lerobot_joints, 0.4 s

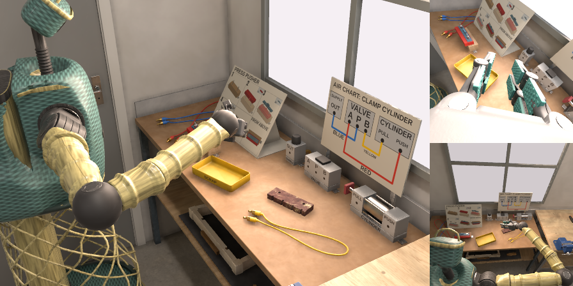R joints 137 81 48 123 129 39 -33, 649 -284 308, 41 75 -52, 86 -51 -6, 34. Torso joints 629. Camera 204 -1719 1109, 21 84 -49, 96 -27 -5
{"j1.pos": 137.0, "j2.pos": 81.2, "j3.pos": 48.4, "j4.pos": 122.9, "j5.pos": 129.0, "j6.pos": 38.5, "j7.pos": -32.8, "grip.pos": 30, "t1.pos": 628.9}

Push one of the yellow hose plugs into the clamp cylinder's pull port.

{"j1.pos": 124.3, "j2.pos": 75.2, "j3.pos": 51.7, "j4.pos": 107.9, "j5.pos": 151.6, "j6.pos": 57.8, "j7.pos": -73.4, "grip.pos": 30, "t1.pos": 628.9}
